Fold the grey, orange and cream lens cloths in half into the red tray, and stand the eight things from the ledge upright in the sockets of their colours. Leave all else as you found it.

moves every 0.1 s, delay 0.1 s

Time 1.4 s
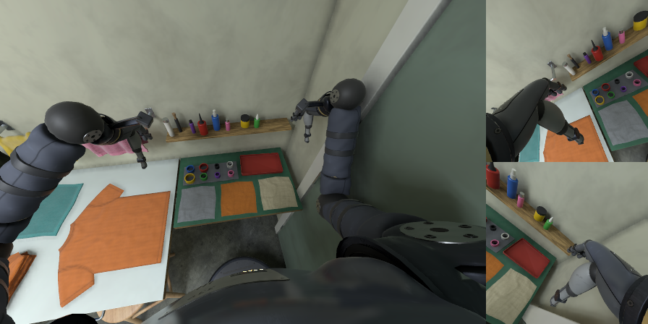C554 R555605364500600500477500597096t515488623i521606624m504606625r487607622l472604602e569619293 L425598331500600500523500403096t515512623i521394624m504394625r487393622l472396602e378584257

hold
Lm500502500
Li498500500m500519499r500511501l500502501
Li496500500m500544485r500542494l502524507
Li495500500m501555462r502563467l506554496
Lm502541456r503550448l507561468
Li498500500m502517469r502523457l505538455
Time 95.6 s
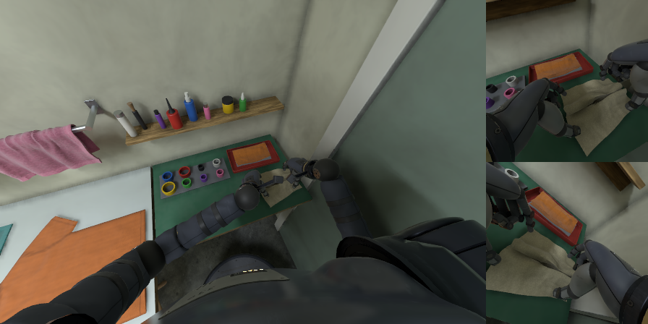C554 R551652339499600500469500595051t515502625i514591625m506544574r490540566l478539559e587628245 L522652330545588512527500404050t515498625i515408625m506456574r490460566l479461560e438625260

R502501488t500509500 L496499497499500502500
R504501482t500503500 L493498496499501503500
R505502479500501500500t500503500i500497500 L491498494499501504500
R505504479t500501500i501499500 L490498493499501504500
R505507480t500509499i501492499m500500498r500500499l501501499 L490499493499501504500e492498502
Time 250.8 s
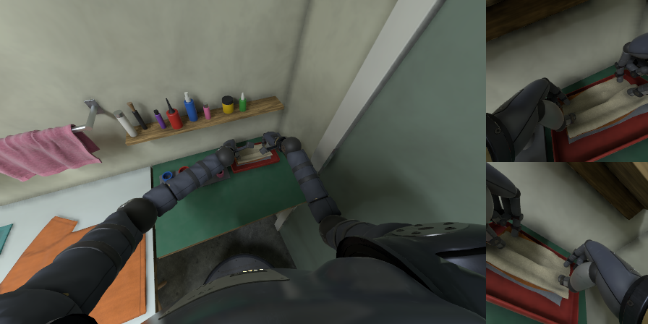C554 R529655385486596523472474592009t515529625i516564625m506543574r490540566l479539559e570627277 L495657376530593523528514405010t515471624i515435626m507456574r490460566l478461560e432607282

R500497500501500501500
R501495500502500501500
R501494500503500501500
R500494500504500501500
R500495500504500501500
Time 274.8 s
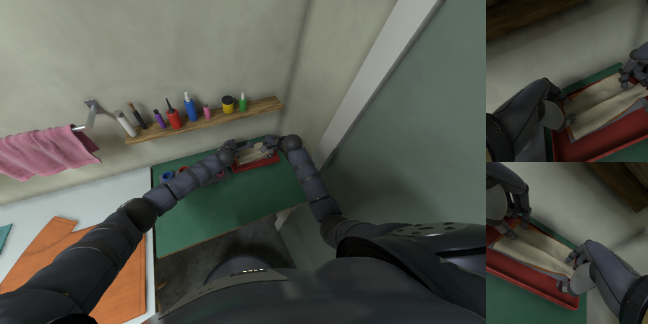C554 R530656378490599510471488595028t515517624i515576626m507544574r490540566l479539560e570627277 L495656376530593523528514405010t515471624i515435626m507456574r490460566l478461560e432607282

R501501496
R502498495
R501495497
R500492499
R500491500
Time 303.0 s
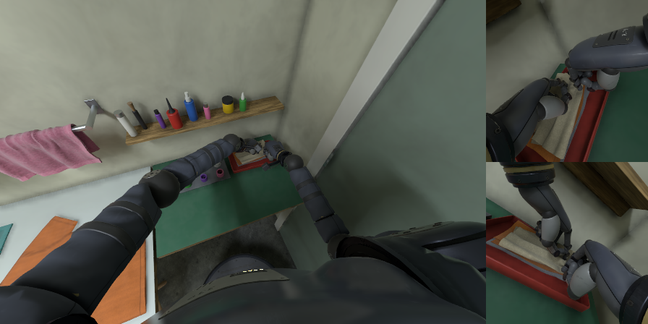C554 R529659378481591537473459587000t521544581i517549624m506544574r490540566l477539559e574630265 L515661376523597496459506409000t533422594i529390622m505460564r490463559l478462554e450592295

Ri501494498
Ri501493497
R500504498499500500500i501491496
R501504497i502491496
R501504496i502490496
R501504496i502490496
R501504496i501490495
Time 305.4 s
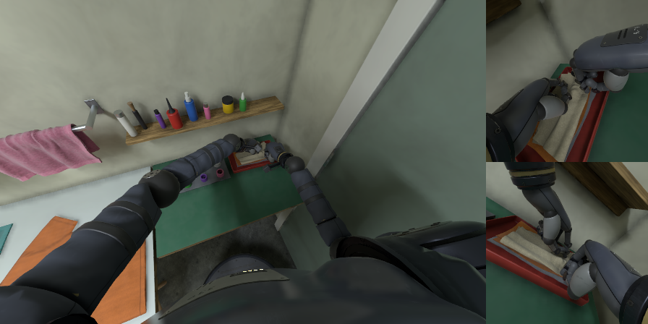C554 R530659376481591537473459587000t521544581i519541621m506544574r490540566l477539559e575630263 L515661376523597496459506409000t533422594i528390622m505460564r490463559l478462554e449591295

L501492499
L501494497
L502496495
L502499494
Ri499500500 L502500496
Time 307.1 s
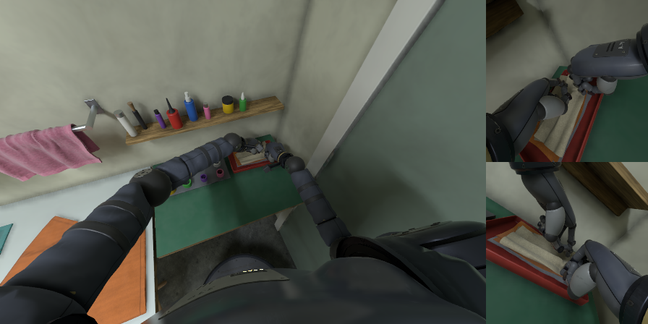C554 R530659376481591537473459587000t521544580i518541621m506544574r490540566l477539559e575630263 L516658373523597495459505409000t533422594i528390622m505460564r490463559l478462554e444591295

L500502500
L501504498
L501506498
Ri499500500 L501507498
Ri500499500 L501507499
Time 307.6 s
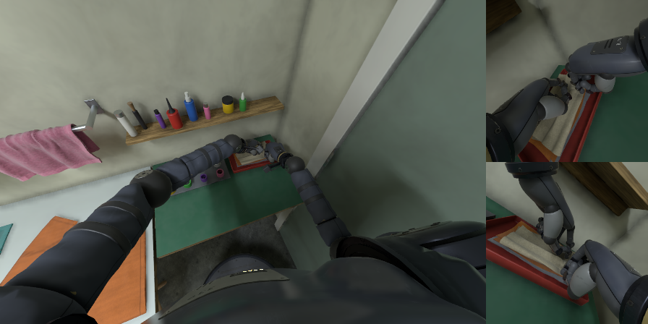C554 R530659376481591537473459587000t521544580i518542621m506544574r490540566l477539559e575630263 L516659372523597495459505409000t533422594i528390622m505460564r490463559l478462554e444592295

Ri500498500 L500507500
Ri500498499 L500505501
Ri500498499 L500503501
L500502501
L499502501i501500500
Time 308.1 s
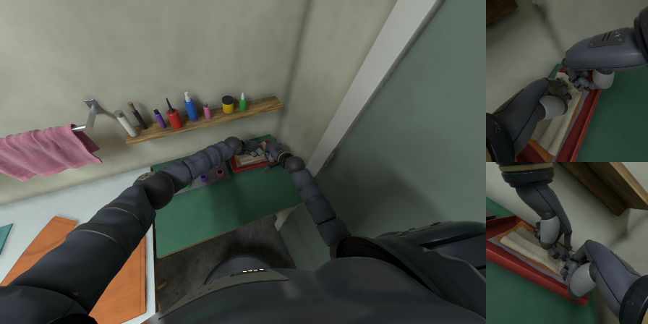C554 R530659376481591537473459587000t521544580i519541621m506544574r490540566l477539559e575630263 L517661372523597495459506409000t533422594i528390622m505460564r490463559l478462554e446593294

Ri500498499 L499502502
L499502504i500500499
L499501505
L499501505
Ri500497499 L498501505
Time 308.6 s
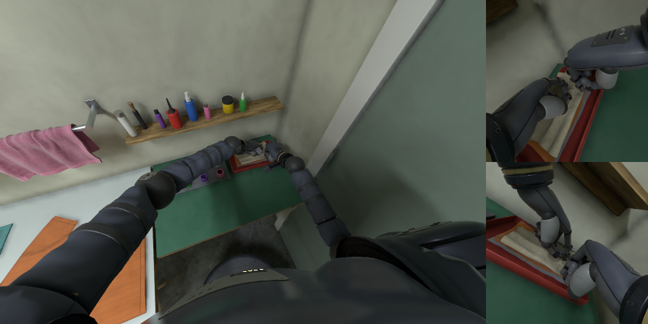C554 R530659376481591537473459587000t521544580i519541621m506544574r490540566l477539559e575630263 L516662374523597496459506409000t533422594i530390621m505460564r490463559l478462554e447593294

L498501505
L498501505i498500500
L498501505
Ri500498499 L499501504
Ri500499499 L499501504i499500501
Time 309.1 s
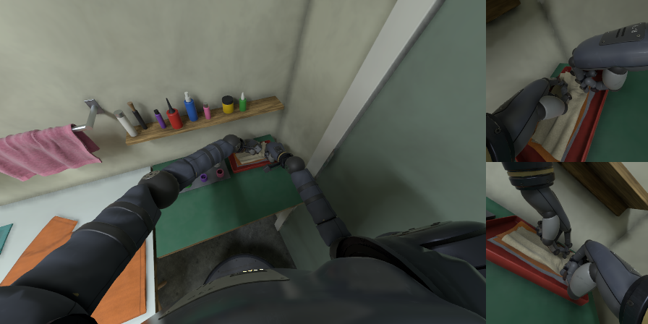C554 R530659376481591537473459587000t521544580i519540621m506544574r490540566l477539559e575630263 L515662376523597496459506409000t533422594i529390621m505460564r490463559l478462554e449592294

hold
Ri500500499
hold
Ri500499500 Li499499500
hold
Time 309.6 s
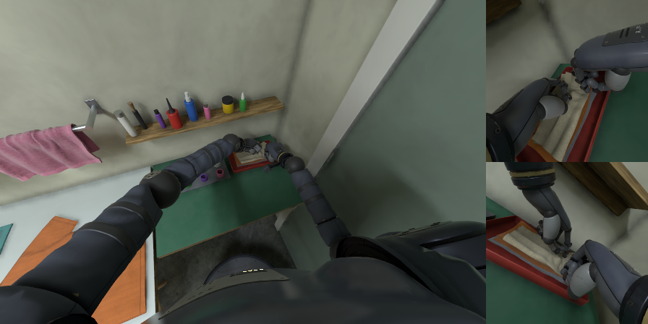C554 R530659376481591537473459587000t521544580i518541621m506544574r490540566l477539559e575630263 L515661376523597496458506409000t533422594i529391622m505460564r490463559l478462554e450592295

Ri500498499
Ri500498499 Li499499499
hold
R501504500 L500501501
R501502500 L500497501
R501498500 L500492500
R501492500 L499487499
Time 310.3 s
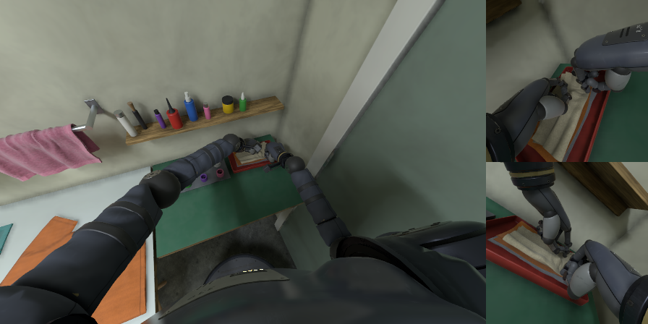C554 R530659376481591537473459587000t521544580i519541621m506544574r490540566l477539559e575630263 L515661376523597496459506409000t533422594i528390621m505460564r490463559l478462554e450592295

R500486499 L499482497500499500500i501500500e484492506
R500482498i499503502 L496481494500497500500e477491504
R501481496i499507503 L494482491501496500500
R502482494i499507503 L491485489502494499500
R503484492 L490486488503492499500
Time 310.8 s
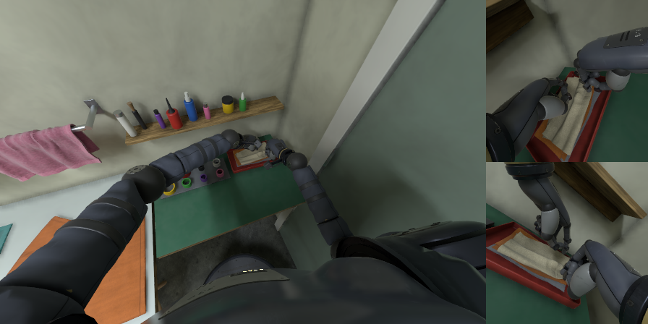C554 R530652374481591537473459587000t521544580i518543623m506544574r490540566l477539559e575630262 L513653374523597497462506408000t533422594i529390621m505460564r490463559l478462554e440588296

R504486490 L489488486503491499500
R504488488 L489490486503492498500
R504492489 L490493488502494499500
R503495493 L492496490502495499500
R501498496 L496498495
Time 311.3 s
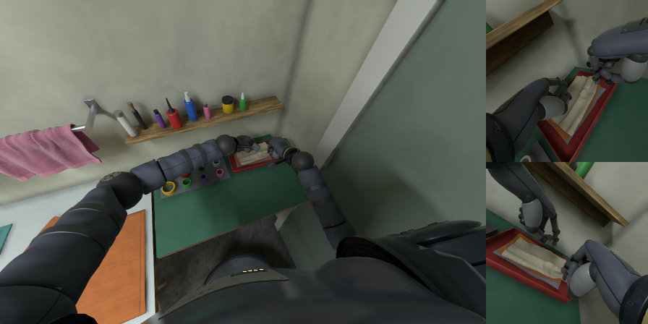C554 R532645369481591537473459587000t521544580i518548624m506544574r490540566l477539559e578630259 L508647368525597506475512404000t533422594i529390621m505460564r490463559l478462554e426591293

hold
R500500500 L500500500
hold
hold
Lt500506508i498501501
Lt497528524i494502502m501499503r500499501
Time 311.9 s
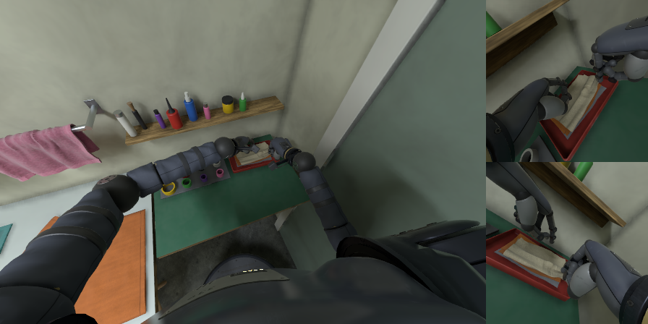C554 R533645368481591537473459587000t521544580i518548624m506544574r490540566l477539559e579630258 L507646366525597507478513403000t533422595i529390621m505460564r490463559l478462554e424592291

Lt492554531i492504503m501498506r500499503l501500502
Lt487574521i492504502m501499507r500498506l501499503
Lt487559507i493503501m500499505l501500502
Lt489537497i494502500m500498504l500500502
Lt494518496i497501500m500498503
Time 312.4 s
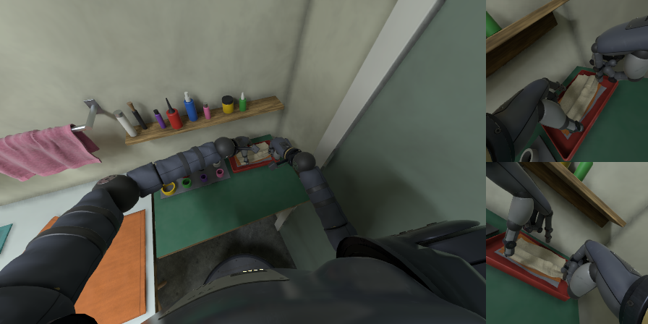C554 R533645368481591537473459587000t521544580i518548624m506544574r490540566l477539559e579630258 L507646366525597507478513403059t520500626i517394624m506458572r490461564l479462557e424592291

Lr500499501
Ll501499501
hold
Ll500499501
hold
Ll500500501
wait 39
L496497496502498501500t500489502i500512502
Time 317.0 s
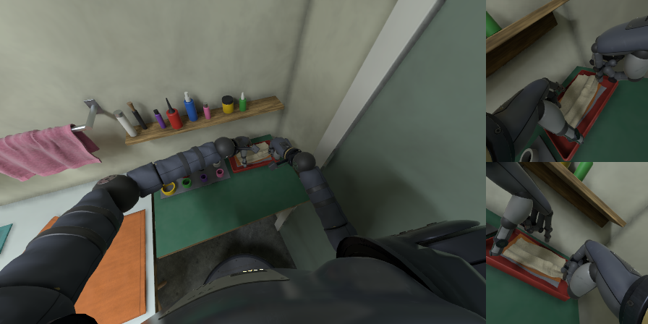C554 R533645368481591537473459587000t521544580i518548624m506544574r490540566l477539559e579630258 L507646366525597507478513403071t515512623i515395624m506457574r491460566l479461560e424592291

L493494492505496502500t500484502i500517502
L489490487508494504500t500486501i500515501e485504492
L486487484510493505500t500490500i500511500
L484485483511492505500t499492499i499511499
L484485482512491505500t499490500i499511500
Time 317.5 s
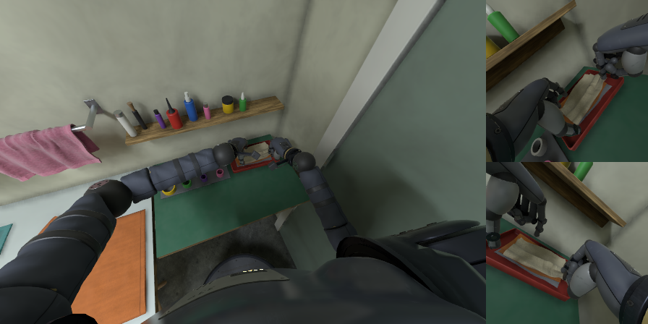C554 R533645368481591537473459587000t521544580i518548624m506544574r490540566l477539559e579630258 L502642362519596519484522404046t516495625i515413626m506457574r491460566l479461560e419594288

L484485483512491505500t500489500i500510500
L485486484512492505500t500490500i500505500
L485488486512492506500t500500499i500503500
L485489487512491505500t500494499i501510499m500500498r500500499l500499498
L484489489509489500500t500501500i500501500m500499500r500500501l500499500e496506492
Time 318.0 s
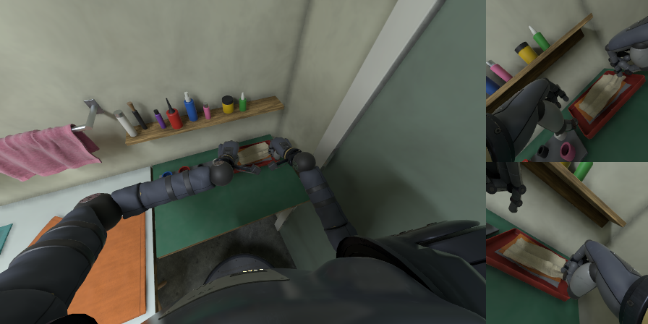C554 R533645368481591537473459587000t521544580i518548624m506544574r490540566l477539559e579630258 L493634354506590542496542410026t515482624i515426625m506457574r491460566l479461560e413600282

L485490491506488495500t501491499i501507499m500500499r500500499l500500499e495506492
L485490493503488492500t500499500i499496500m500500501r500500501l500500501
L486491494502488491500
L486491494502488490500
L487492494502488490500i500498500
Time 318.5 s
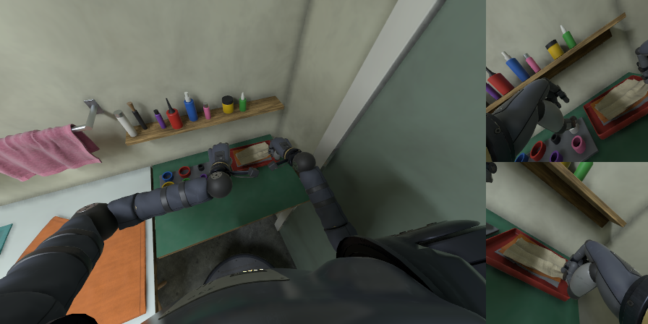C554 R533645368481591537473459587000t521544580i518548624m506544574r490540566l477539559e579630258 L485629350503585552519551416021t515479624i515428625m506457574r491460566l478461559e411603277

L488492495503488490500
L489493495503487490500
L489493495502487490500e503507495
L489494496502488490500e502506496
L489493496503488490500e503506495
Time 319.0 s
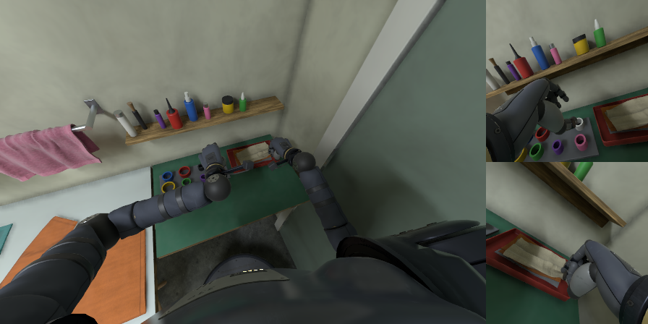C554 R533645368481591537473459587000t521544580i518548624m506544574r490540566l477539559e579630258 L478624347506582557547548426023t515480624i515426625m506457574r491460566l478461559e412608273

L489494496502488490500
L489494496502488490500
L489494496502488490500
L489494496502487490500
L489493497503487490500
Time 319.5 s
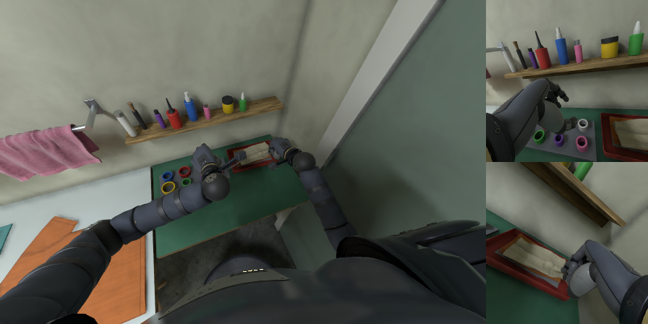C554 R533645368481591537473459587000t521544580i518548624m506544574r490540566l477539559e579630258 L472621345509578562570540440023t515480624i515426625m506457574r491460566l478461559e414612269

L489493497503488490500
L488493496502488490500e504504498
L487493496502488490500
L487492496502488490500
L487492496502488490500e510509492
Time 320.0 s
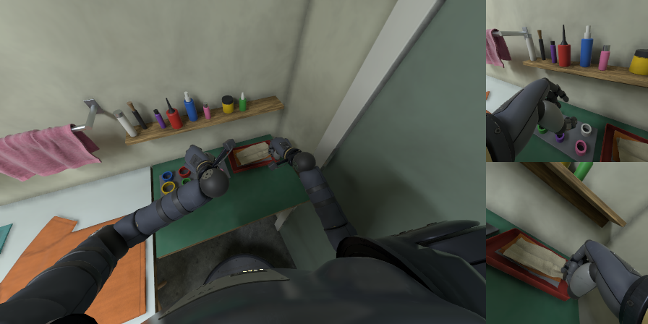C554 R533645368481591537473459587000t521544580i518548624m506544574r490540566l477539559e579630258 L466617344508574567588527460023t515480624i515426625m506457574r491460566l478461559e416615267

L486492496502487491500e514512489
L484491495503487491500
L483491495503487490500
L482490495502488490500
L481489495502488490500
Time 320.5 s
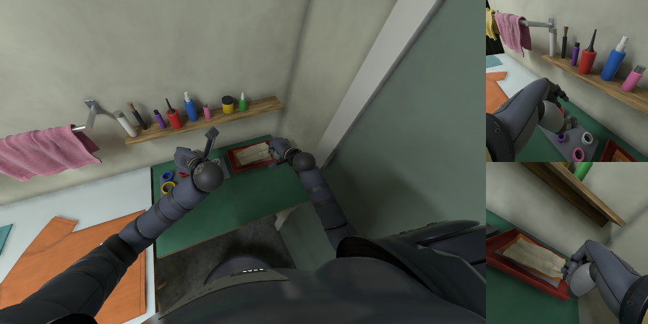C554 R533645368481591537473459587000t521544580i518548624m506544574r490540566l477539559e578630258 L458613342505569572598511482023t515480624i515426625m506457574r491460566l478461559e421619263

L479487493504488493500e508507493
L476485492505489496500e511510489
L470481490505490499500e507509488
L464477489506491501500e501506489
L459475489506491501500e494503491
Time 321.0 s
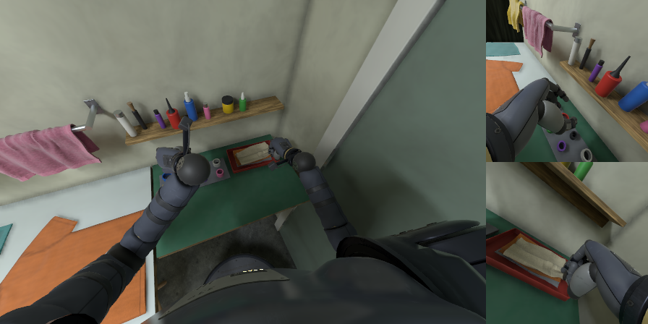C554 R533645368481591537473459587000t521544580i518548624m506544574r490540566l477539559e578630258 L445604338498564577600500503023t515480624i515426625m506457574r491460566l478461559e425623259

L456474490506490501500e490499495
L456475492506490501500e494500496
L458478495506490501500e498501496
L464483499506490501500e497499500
L469486504506491501500
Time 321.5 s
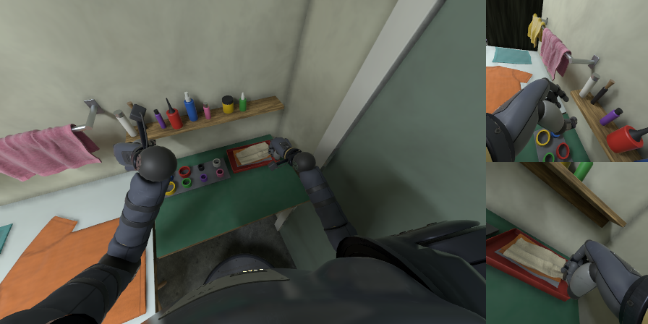C554 R533645368481591537473459587000t521544580i518548624m506544574r490540566l477539559e579630258 L422591334484555582598500520023t515480624i515426625m506457574r491460566l478461559e422624256

L473492513504494501500
L477497521502497501500
L483500523
L488499520
L494499511
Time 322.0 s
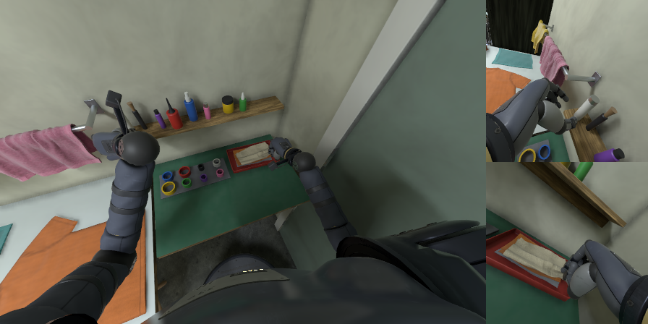C554 R533645368481591537473459587000t521544580i518548624m506544574r490540566l477539559e579630258 L408587341475550583596500529023t515480624i515426625m506457574r491460566l478461559e419621259

Le496497502
L500500500
hold
hold
L499501502
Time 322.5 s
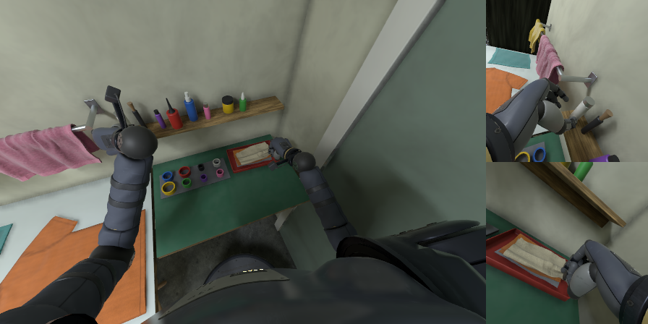C554 R533645368481591537473459587000t521544580i518548624m506544574r490540566l477539559e579630258 L407587344475550583596500529023t515480624i515426625m506457574r491460566l478461559e418620260

L499501504
L498500506
L498500506
L498500505
L499500505
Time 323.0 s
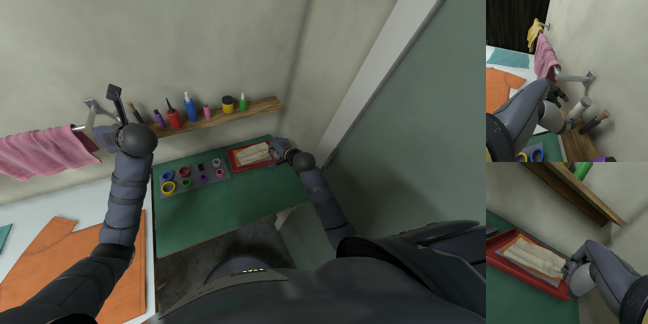C554 R533645368481591537473459587000t521544580i518548624m506544574r490540566l477539559e579630258 L406588347475550583596500529023t515480624i515426625m506457574r491460566l478461559e418620261

L499500505
L498500506
L498500506
L498501505
L499501505
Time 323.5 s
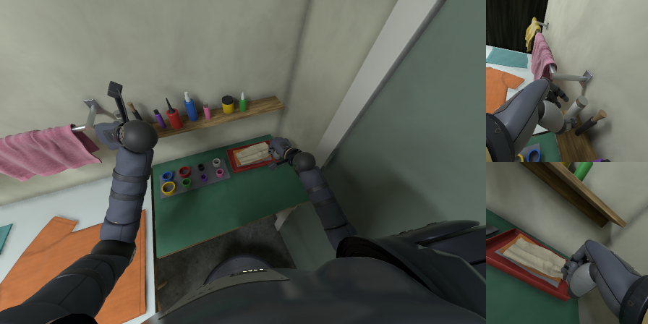C554 R533645368481591537473459587000t521544580i518548624m506544574r490540566l477539559e579630258 L405588350475550583596500529023t515480624i515426625m506457574r491460566l478461559e419619263

L499500505
L498500506
L498500506
L498500505
L499501505
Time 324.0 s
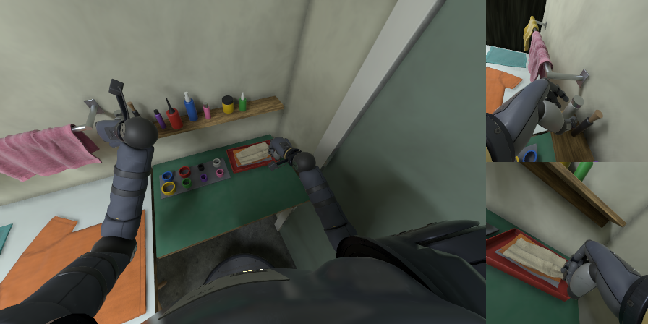C554 R533645368481591537473459587000t521544580i518548624m506544574r490540566l477539559e579630258 L404588353475550583596500529023t515480624i515426625m506457574r491460566l478461559e419618264

L499501505
L499500503
hold
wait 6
L499499499t500496500i500504500
hold
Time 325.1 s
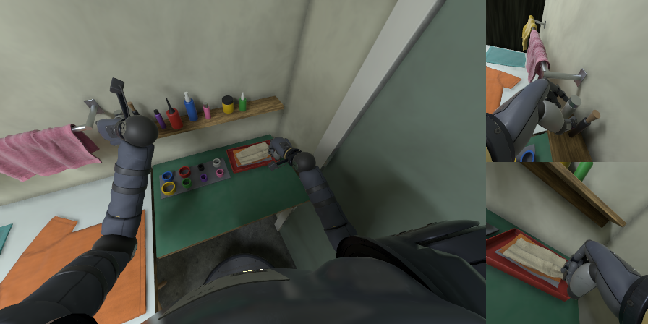C554 R533645368481591537473459587000t521544580i518548624m506544574r490540566l477539559e579630258 L404588354475550583596500529023t515480624i515426625m506457574r491460566l478461559e419618265

L500500500t500496500
Lt500497500i500504500
Lt500497500
Lt500497500i500504500
Lt500497500i500504500
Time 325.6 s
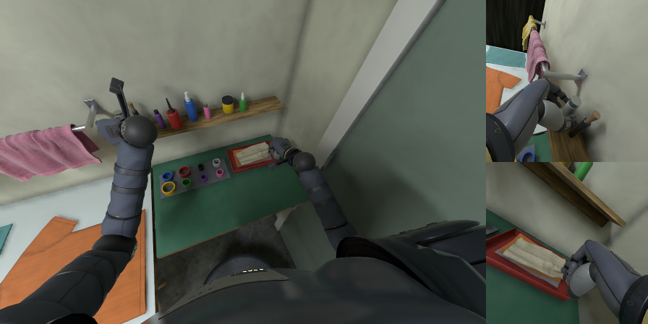C554 R533645368481591537473459587000t521544580i518548624m506544574r490540566l477539559e579630258 L403588354475550583596500529015t515474624i515432625m506457574r491460566l478461559e419618265

Lt500497500i500504500
Lt500497500i500504500
Lt500499500i500502500
Lt500495498i501506498m500500498r500500498l501500499
Lt500491497i501509497m500500497r500500497l501500497
Lm500500497
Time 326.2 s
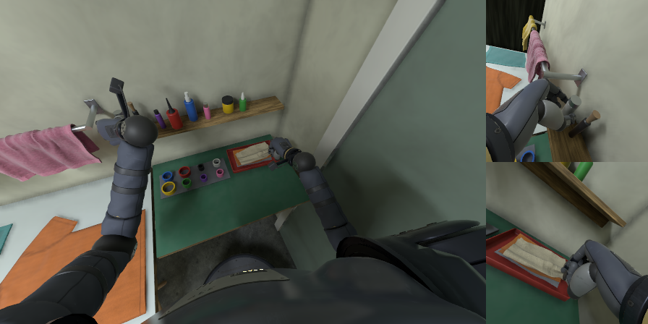C554 R533645368481591537473459587000t521544580i518548624m506544574r490540566l477539559e579630258 L403588354475550583596500529011t515472624i515436625m506457574r491460566l479461559e419618265

Lt501490498i501508498m500500497r500500497l500500497
Lm500500497r499500497
Lt501491498m500500497l500500498
Lm500500497r500500497l501499498
hold
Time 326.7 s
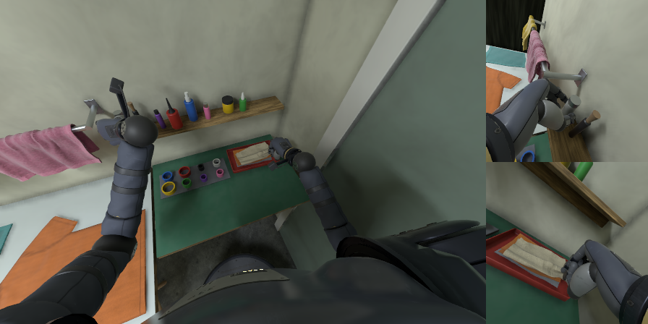C554 R533645368481591537473459587000t521544580i518548624m506544574r490540566l477539559e579630258 L403588354475550583596500529010t515471624i515436625m507456568r490460560l479460555e419618265

Lm500500497r500499497l500499498
L501498499500499500500
L502494497m500500497r500499498l500500498
L505492493e498498502
L510493487500501500500m500499498r500499499l500499499
L514495483
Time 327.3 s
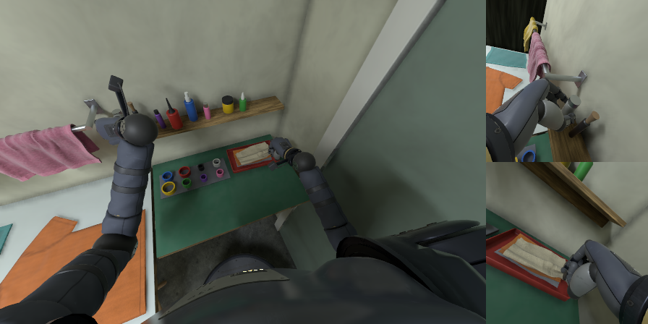C554 R533645368481591537473459587000t521544580i518548624m506544574r490540566l477539559e579630258 L404586353475550583596500529010t515471624i515436625m507456564r490459557l479459552e419617265

L517498480500502500500
L520500480500504500500r499499499
L522502482500506500500
L523505485500507500500e501507488
L524508488500508500500
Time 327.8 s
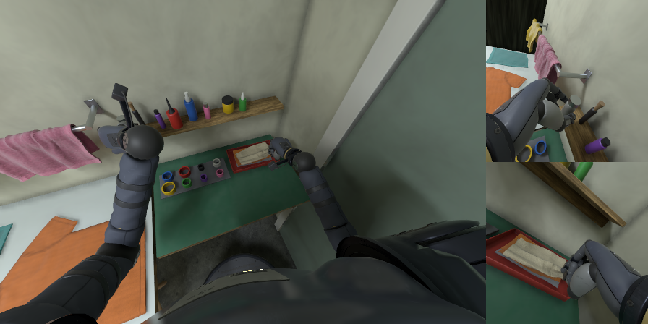C554 R533645368481591537473459587000t521544580i518548624m506544574r490540566l477539559e579630258 L414585343480550584597500524010t515471624i515436625m507455563r490458556l478458551e421621261

L523509492500508500500
L522510496500508500500
L521510500500507500500
L520511502500506500500
L519513503500506500500e503504494
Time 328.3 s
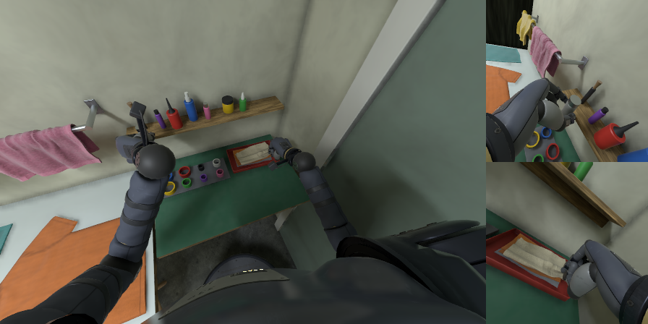C554 R533645368481591537473459587000t521544580i518548624m506544574r490540566l477539559e579630258 L426590339491550586600500510010t515471624i515436625m507455563r490458556l478458551e423624255

L519515504500505500500e502504493
L519516505500505500500
L519518505500505500500
L519519505500506500500
L519519506500506500500
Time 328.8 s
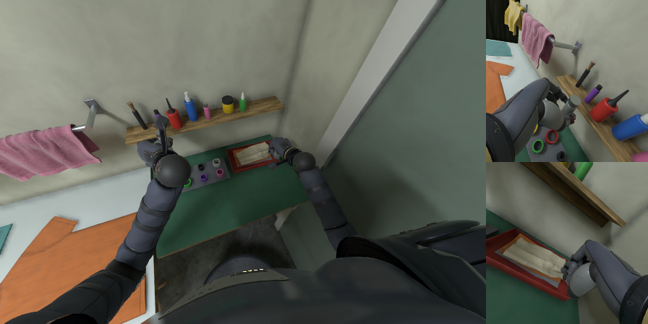C554 R533645368481591537473459587000t521544580i518548624m506544574r490540566l477539559e579630258 L437598342499550587600500500010t515471624i515436625m507455563r490458556l478458551e426627251

L519520506500505500500
L519520507500505500500e503502495
L519520507500505500500e501502496
L518520507500505500500e502502496
L518520507500505499500e503502496
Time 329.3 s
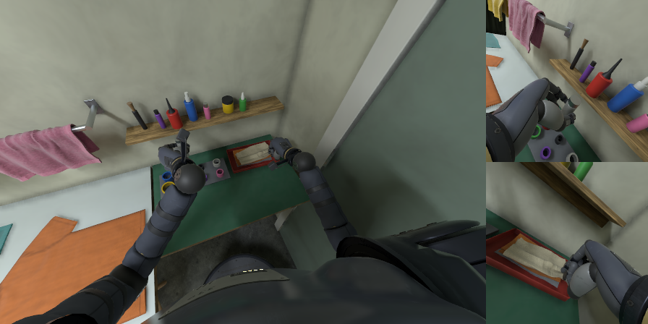C554 R533645368481591537473459587000t521544580i518548624m506544574r490540566l477539559e579630258 L448609345508550586600501491010t515471624i515436625m507455563r490458556l478458551e428628248

L518519507500505499500e500500499
L517519508500505500500e495497504
L517518509500505500500e494496508
L517518511500504500500e500498508
L518517512500503500500e507499507
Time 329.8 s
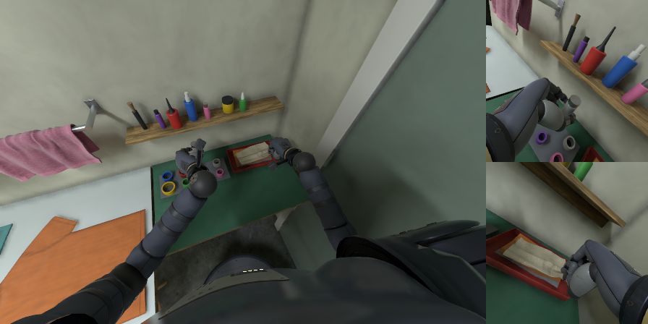C554 R533645368481591537473459587000t521544580i518548624m506544574r490540566l477539559e579630258 L457619349515550585598500482010t515471624i515436625m507455563r490458556l478458551e427628248

L517516514500503500500
L516517515500503500500
L514518515500503500500
L512518514500503500500
L509519513500503500500
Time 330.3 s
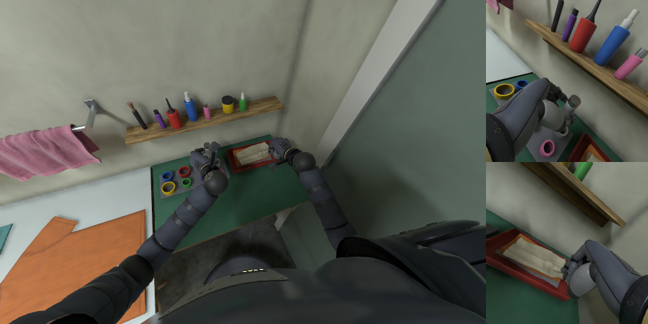C554 R533645368481591537473459587000t521544580i518548624m506544574r490540566l477539559e579630258 L466629357520550584597500477010t515471624i515436625m507455563r490458556l478458551e432628252

L505520513
L502518510
L501515505e500499503
L500511501
hold
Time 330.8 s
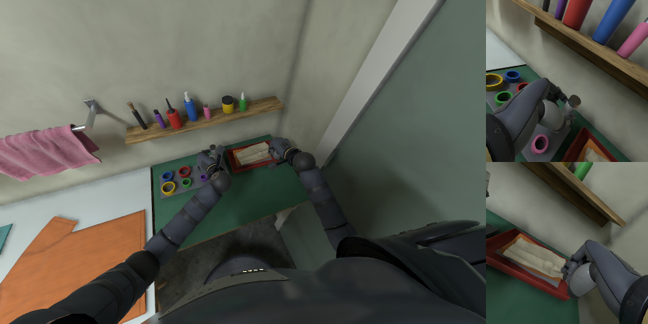C554 R533645368481591537473459587000t521544580i518548624m506544574r490540566l477539559e579630258 L469638363522550584597500475010t515471624i515436625m507455563r490458556l478458551e434627254

Lt502492498
hold
hold
hold
L501501499
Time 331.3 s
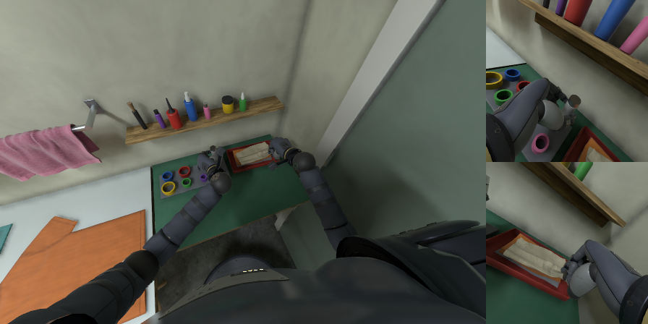C554 R533645368481591537473459587000t521544580i518548624m506544574r490540566l477539559e579630258 L469639363522550584597500474010t516471624i515436625m507455563r490458556l478458551e434627254

L502502499
L501503500
L500504500
L500505500
L500505500
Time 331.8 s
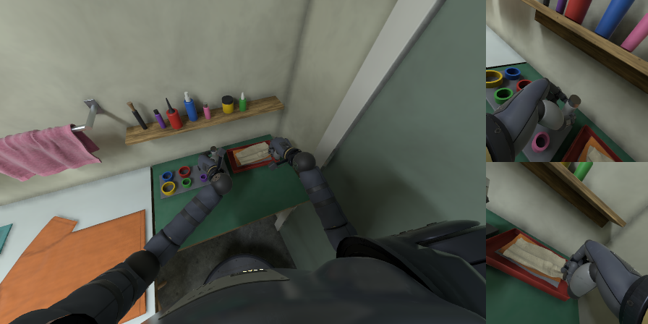C554 R533645368481591537473459587000t521544580i518548624m506544574r490540566l477539559e579630258 L470641362522550584597500474010t516471624i515436625m507455563r490458556l478458551e434627254

L500505500
L500505500
L500504500
L500504500
L500505499
